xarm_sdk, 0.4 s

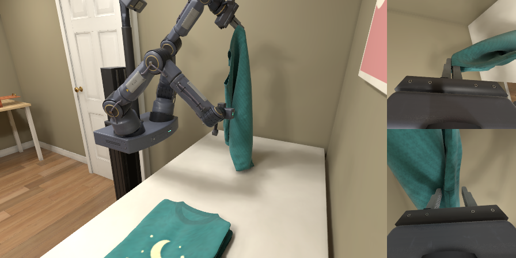R 534 71 300, -7 99 -12, -100 -7 0, 50. L 554 140 677, 50 65 -57, -31 -48 -82, 3. Base. Camera 897 -923 580, -46 82 -34, 87 49 -1
right.set_servo_cartesian([533.8, 70.8, 300.4, -178.4, 83.2, -84.4])
right.set_gripper_position(385)
left.set_servo_cartesian([553.7, 140.5, 677.3, -125.1, -2.4, -36.2])
left.set_gripper_position(20)
base.move(0.0, 0.0, 0.0)

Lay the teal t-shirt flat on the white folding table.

right.set_servo_cartesian([532.6, 81.9, 299.0, -178.6, 83.2, -84.6])
right.set_gripper_position(362)
left.set_servo_cartesian([553.6, 140.3, 677.6, -125.0, -2.4, -36.2])
left.set_gripper_position(0)
base.move(-0.2, -0.1, 0.0)
